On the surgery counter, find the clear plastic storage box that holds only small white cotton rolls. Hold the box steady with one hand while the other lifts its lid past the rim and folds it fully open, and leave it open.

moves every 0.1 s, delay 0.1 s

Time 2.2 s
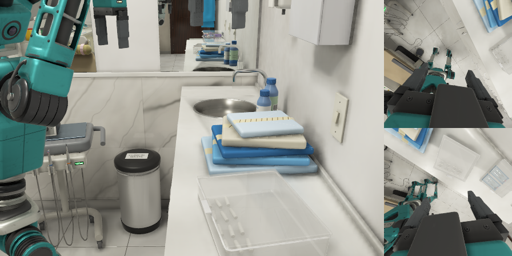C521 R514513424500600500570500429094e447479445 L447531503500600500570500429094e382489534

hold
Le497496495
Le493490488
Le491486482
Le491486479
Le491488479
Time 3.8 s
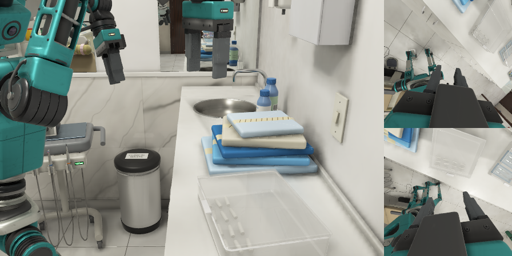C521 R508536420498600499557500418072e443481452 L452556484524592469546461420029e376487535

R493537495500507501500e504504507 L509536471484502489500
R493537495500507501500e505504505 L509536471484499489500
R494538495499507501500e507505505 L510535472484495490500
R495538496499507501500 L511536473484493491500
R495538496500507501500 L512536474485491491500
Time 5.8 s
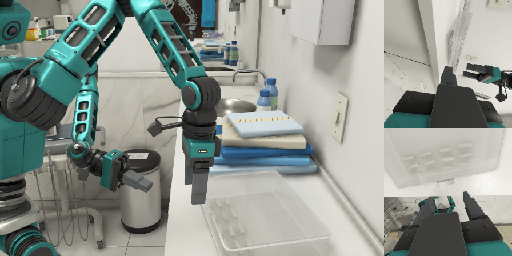C521 R503598415493600499518500402072e467496457 L475612446588525459522403490000e417555527

R501507500 L505502494e499511499
R503513501 L509504488e498521498
R505518501 L513506484e496530497
R505520501500501500496 L515506482e495534493
R506517501 L514505485e494532493
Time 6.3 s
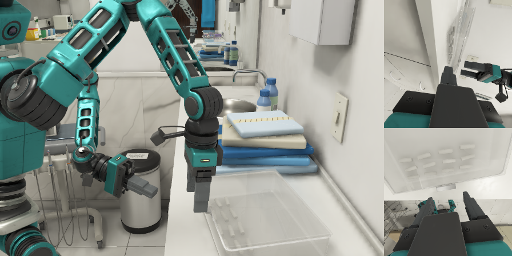C521 R504604416493600499517500402072e471498456 L479614440588525459522403490000e416563526

R505512501 L512504487e493528494
R504507500 L509502491e494521495
R502503500 L506501495e496513496
L503500498
hold
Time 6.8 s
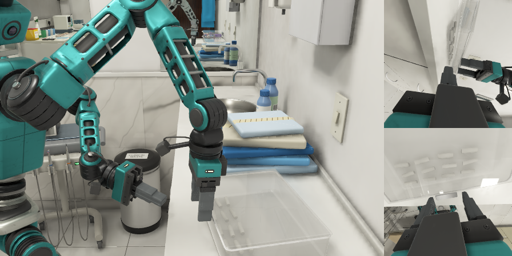C521 R506609416493600499517500401068e475502455 L485616435588525459522403490000e413576522

R500500500
R500500500500500500493
hold
hold
hold
R500500500500500500493
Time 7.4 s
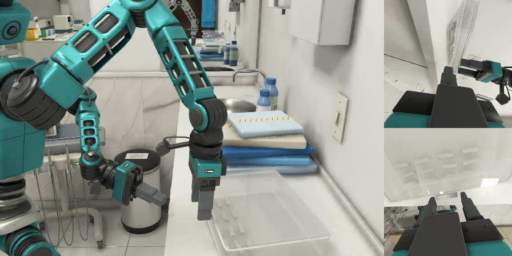C521 R506609416493600499517500401061e475502455 L485615435588525459522403490000e413576522

hold
R500500500500500500493
hold
R500500500500500500493
hold
R498500502
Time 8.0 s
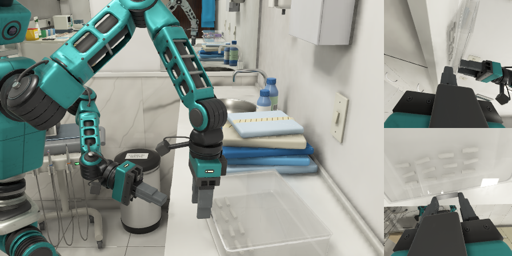C521 R506609416493600499517500401049e475502455 L485615435588525459522403490000e413576522

R493500505
R487500509
R482500512
R480500513
R479500514
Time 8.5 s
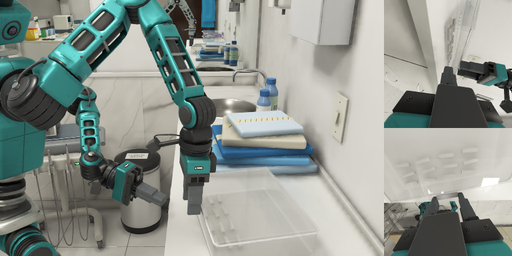C521 R500609420494600499517500401049e471500457 L485615435588525459522403490000e413576522

R479500514
R479500514e485492505
R479500514
R480500513
R484500511 L500500500
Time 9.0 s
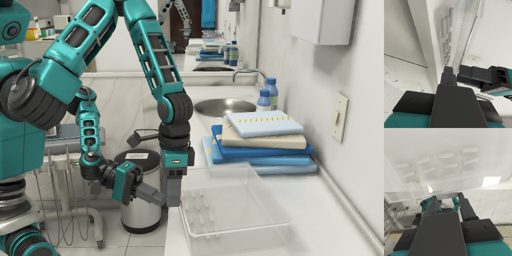C521 R488609428494600499517500401049e463496462 L485615435588525459522403490000e413576522

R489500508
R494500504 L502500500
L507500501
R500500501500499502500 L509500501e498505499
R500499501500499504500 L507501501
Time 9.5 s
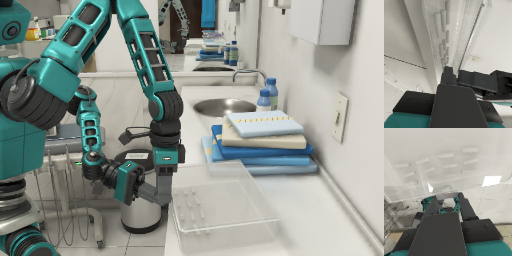C521 R484609431493600498517500401049e459495464 L487615435588525459522403490000e413576522

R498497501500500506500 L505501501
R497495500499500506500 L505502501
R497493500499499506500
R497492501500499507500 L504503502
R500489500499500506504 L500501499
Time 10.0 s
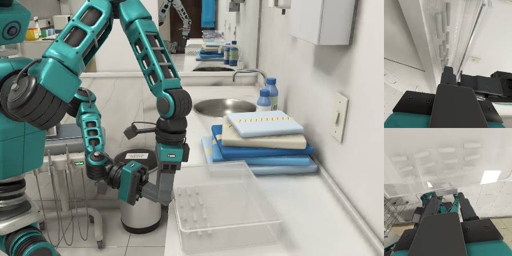C521 R484607431484599497517500402050e459498467 L488616435588524459522403490000e413578522

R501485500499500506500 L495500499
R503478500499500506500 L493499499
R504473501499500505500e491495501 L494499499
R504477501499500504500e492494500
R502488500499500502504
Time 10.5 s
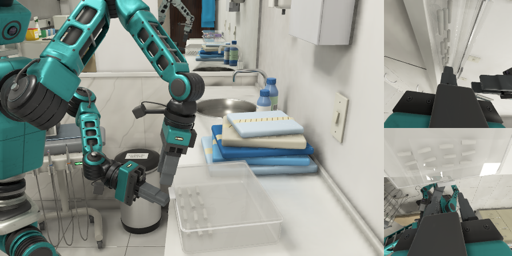C521 R486596431474597496517500402044e455497470 L486615435588525459522403490000e413578522

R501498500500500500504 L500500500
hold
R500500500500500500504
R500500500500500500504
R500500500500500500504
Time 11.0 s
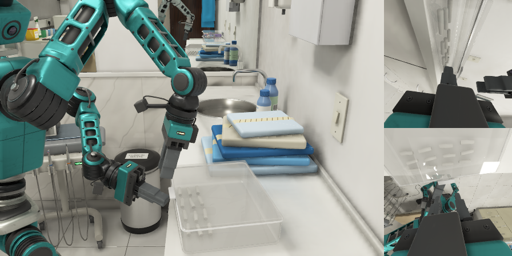C521 R486594431473596495517500402032e454497470 L486615435588525459522403490000e413578522

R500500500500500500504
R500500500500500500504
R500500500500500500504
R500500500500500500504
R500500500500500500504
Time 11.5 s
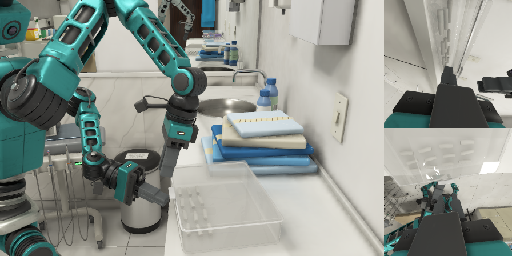C521 R486594431473596495517500402017e454497470 L486615435588525459522403490000e413578522

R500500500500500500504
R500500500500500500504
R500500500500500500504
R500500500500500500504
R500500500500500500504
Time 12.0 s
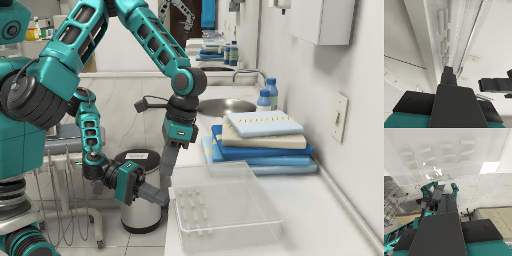C521 R486594431473596495517500402002e454497470 L486615435588525459522403490000e413578522

R500501500500500499540
R499503500501501497540 L499500499
R498506499501501494540 L497500498500501500500
R497509499501501492540 L495500497
R496510500501501491540 L496500498500501500500
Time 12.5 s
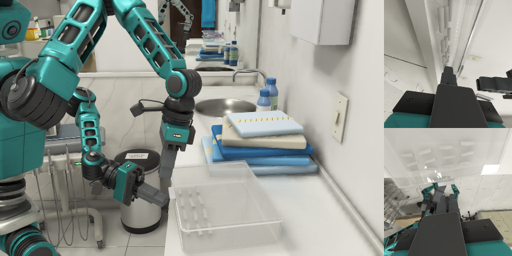C521 R485596431479598496516500401014e453496469 L485615434587525458522403489000e413578522

R497509499502501491540 L497500498500502500500
R498506499501501493540 L497500498
R498504499500501495536
R499502500500500497500 L498500499
hold
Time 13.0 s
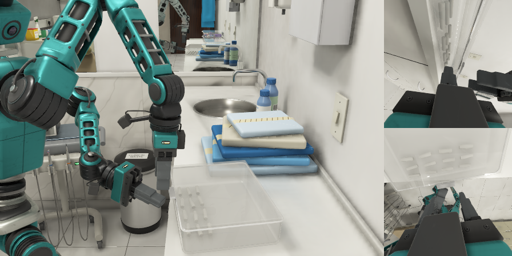C521 R484600431492600498514499401059e451493468 L484615433587525457522403489000e413578523

hold
hold
R502511500 L501500500
R504520500500500500495e520505492 L502501500
R506521501e521505492
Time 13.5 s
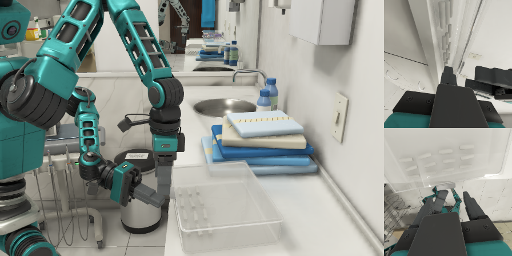C521 R484603431492600498515499401072e453493467 L484615433587525457522403489000e413578522

R506516501e516506495
R504510501e510505498
R503505500e505503499
Re502501500
R500500500
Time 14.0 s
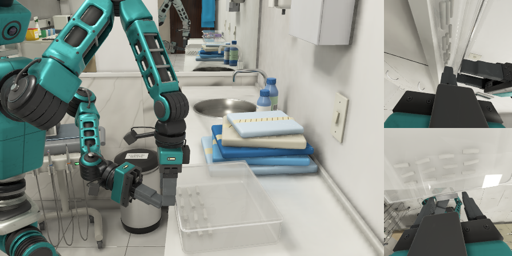C521 R487609431492600498515500401067e460496465 L484616433587525457522403489000e413578522

hold
R500500500500500500460
R500500500500500500460
R500500500500500500460
hold
R500500500500500500460
R500500500500500500460
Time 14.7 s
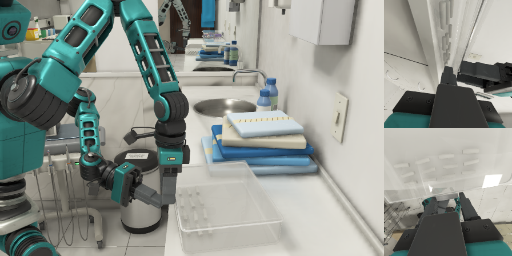C521 R487609431493600498515500401050e460496465 L484616433587525457522403489000e413578522

R499500500500500500490
R496500502500500500490
R492500504500500500490
R490500504
R491500503
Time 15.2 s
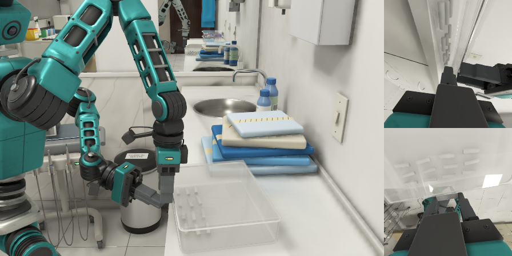C521 R485609432493600498515500401049e459496465 L484616433587525457522403489000e413578522

R495500502 L504500501
L508500502
R500499500500500502500 L509500501
R499497500500500505500 L508501501
R497496501499500507500 L506502501500500500500
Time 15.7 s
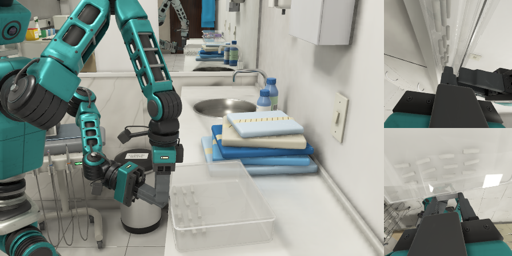C521 R483609433493600498514500401049e458495466 L486616433587525456522403489000e413578522

R495494501499500507500 L506503502e498505499
R495492501500499507500
R494490501500499508500
R495485501500499508500 L502504502
R497482500499500508500 L498500501
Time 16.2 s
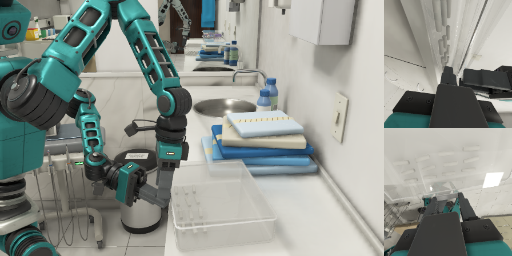C521 R484606433483599497514499401049e457498469 L487616433586524456521403489000e412579522

R500476500500500508500 L497499500
R504472501500500505500e491493499 L497499499
R503480501e492494499
Re497498499
R500499500500500500500
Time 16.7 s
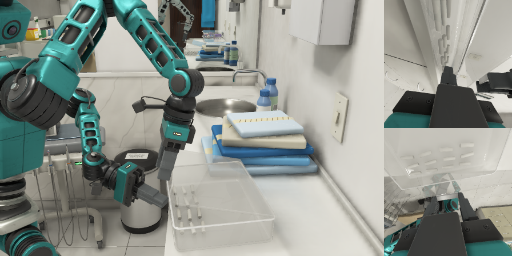C521 R484595433473596496514500401049e453496471 L485616433587524456522403489000e412579522

hold
R500500500500500499509 L499498500
R501500500500500497500 L496490500
R501499500500500495500 L494481500500500499500
R501498500501500493500 L498475501498500497500
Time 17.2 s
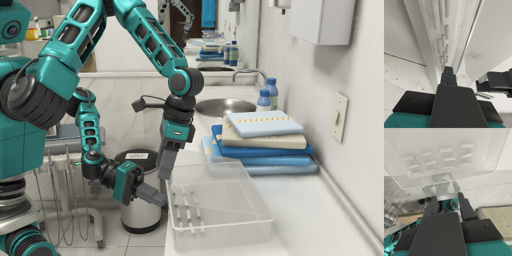C521 R484595433474596496514500401049e453496470 L484614433587525456522403489000e412577523

R501498500501500493500 L504475503497500494500
R501497500501500494500 L512484504497500493500
R501496500500500494500 L518496503497500493500
R502494500500500493500 L515505502497500495500
R503491501501500493500 L506508501498500497500
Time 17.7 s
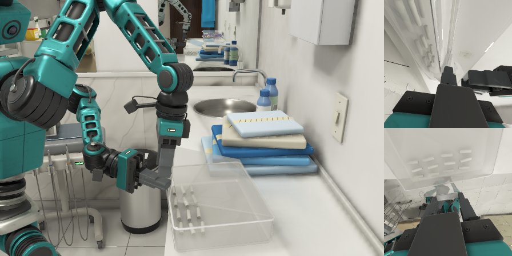C521 R485593433486599498514500401050e447493470 L489605435588514455512401494000e412577524

R507484501501500494500 L501508501
R511475502501499494500e482492496 L500505500
R518467503501499493500e481492495
R524462504501500493500e484491492 L500504500
R531461505501500494500e492492491
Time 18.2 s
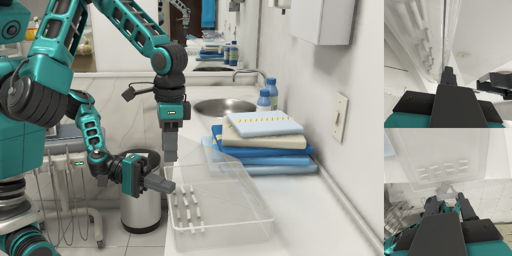C521 R490582434498600500514500401050e438489469 L490607435589510455509400496000e411580523

R536463506501500494500e500495492
R540466506501500493500e507497494
R543471507501500493500e513498494
R545476507501500493500
R545481507501500493500
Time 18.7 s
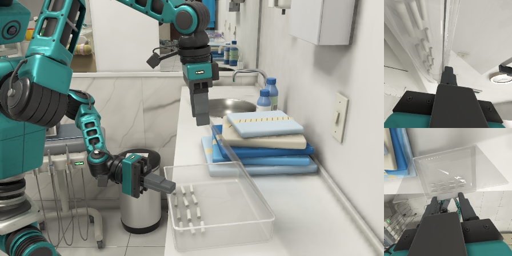C521 R509562437510600501514500401050e440486464 L490607435589510455509400496000e411581523

R543487507501500493500
R539492506501500493500
R533495505501500493500e516503494
R528498505501500493500e512502495
R520500503e510502497
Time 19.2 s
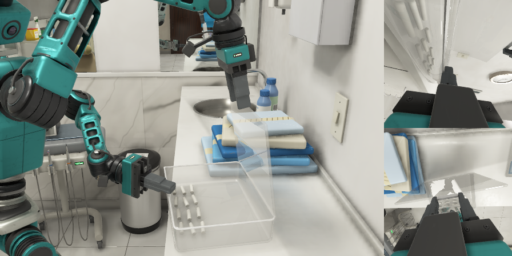C521 R532555440523597503514500401050e452489461 L490607435589510455509400496000e411581523

R513500502e509503498 L500503500
R507500502 L500496500
R504499500 L498487501
R506496497 L490480504
R509494493 L483479509500500500540
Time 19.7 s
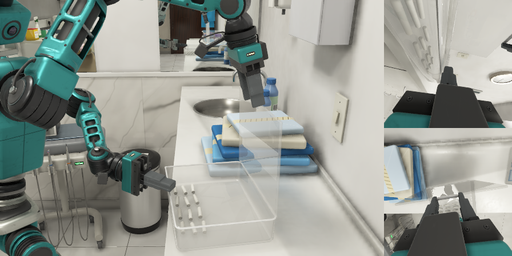C521 R538555441525597504514500401050e454490461 L490604435589510455510401496000e412578524

R514495490 L474481513500500500540e499481522
R518498486 L469483515500500500540e498477524
R520499485 L468486516500500500540e499473521
R520499485 L470489515500500500540e498477517
R520500486 L477492512500500500540
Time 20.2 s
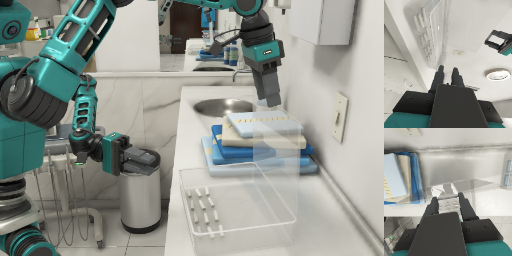C521 R546553435525597504514500401050e462491455 L476594442589511455510401496026e411567536

R520500486 L486495507500500500540
R519500486 L493498503500500500540
R517500487 L498499501500500499540
R513502491
R508505495 L500501500500500500500
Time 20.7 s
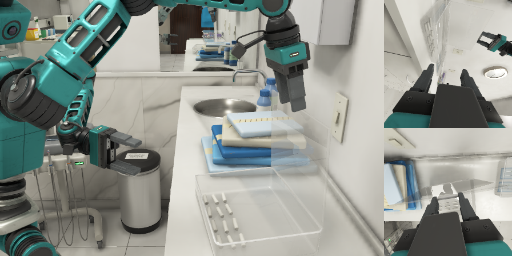C521 R556553427525597504514500401050e473496448 L469591446589510455509401495071e410563540

R504504498
R501501499500500499500 L500500500
hold
hold
R500500500500500500520
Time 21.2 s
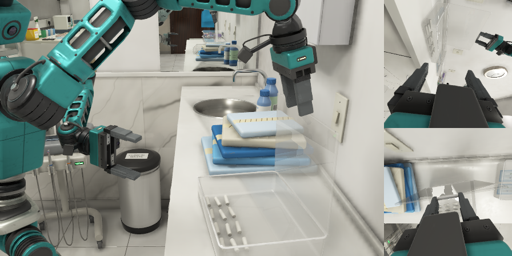C521 R558555426526597504514500401050e475497447 L469592446589511455509401495093e410563540

hold
hold
hold
hold
hold
R499499500500500500524
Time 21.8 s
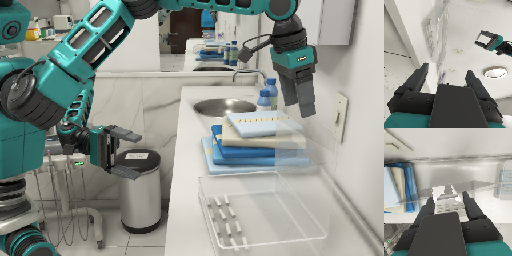C521 R558555426526597504514500401070e475497447 L469592446589510455509401495093e410563540

R496495500e496495498
R491491499e491491499
R482487498e484487502
R474485496
R465485495
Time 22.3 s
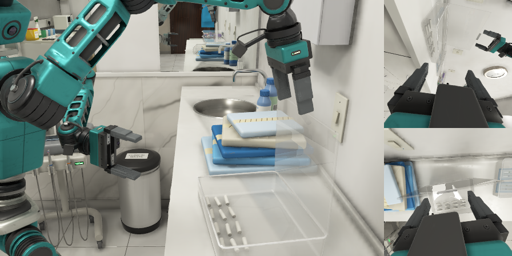C521 R554551425526597504514500401094e470493447 L469592446589511455509401495093e410563540

R458488494
R458491493
R462495494e469486505
R471498495e476490502
R480499497e484494502
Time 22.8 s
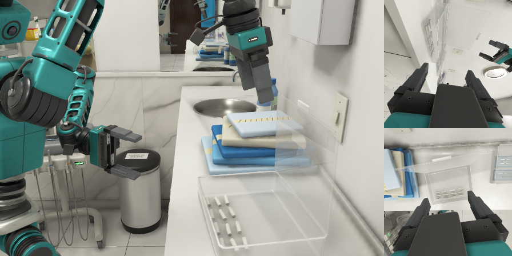C521 R533545422526596504514500401094e453484451 L469592446589510455509401495093e410563540

R490499499
hold
hold
R500501499
hold
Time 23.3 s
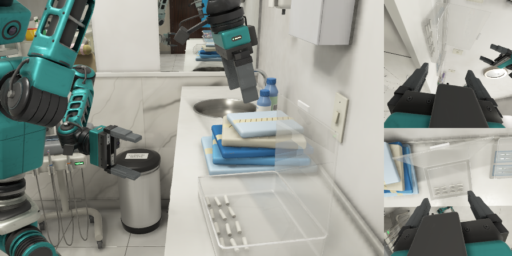C521 R528545421526597504514500401094e448482452 L469592446589510455509401495093e410563540

R500500500
hold
hold
hold
hold
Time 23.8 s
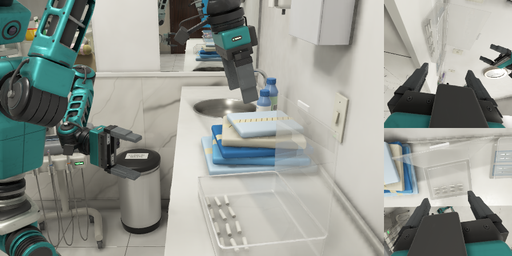C521 R528545421526597504514500401094e448482452 L469592446589511455509401495093e410563540

hold
hold
hold
hold
hold
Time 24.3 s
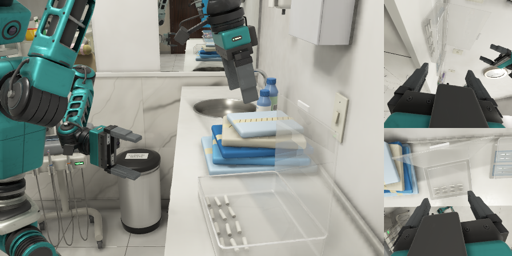C521 R528545421526597504514500401094e448482452 L469592446589510455509401495093e410563540

done
